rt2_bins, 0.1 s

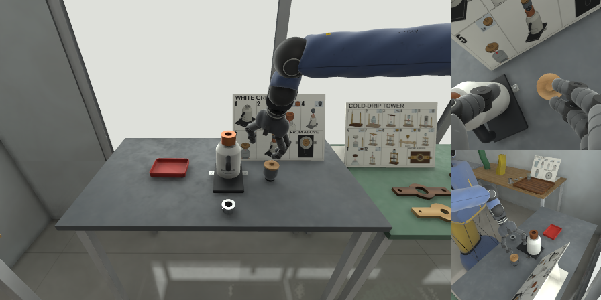R 761 -350 162, 42 -8 -90, -69 -68 -26, 75, tips 0 -50 177, 15 48 178, -15 48 178. Base. Camera 141 -30 583, 81 -22 -54, -27 -96 0

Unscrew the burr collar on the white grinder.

0 134 137 136 144 136 95 128 128 128 128 128 128 128 128 128 128 128 128 128
